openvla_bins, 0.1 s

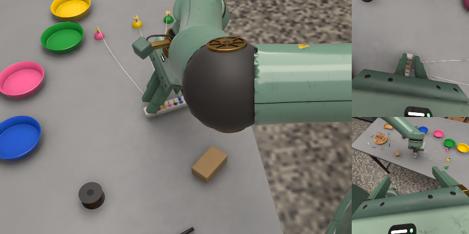R 247 -301 648, -61 74 30, -62 -67 39, 110. L -48 -29 789, -43 68 59, -32 -73 61, 20. Camera 623, -7 -62 -78

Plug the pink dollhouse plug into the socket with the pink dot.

128 128 128 128 128 128 255 128 126 126 128 128 128 46
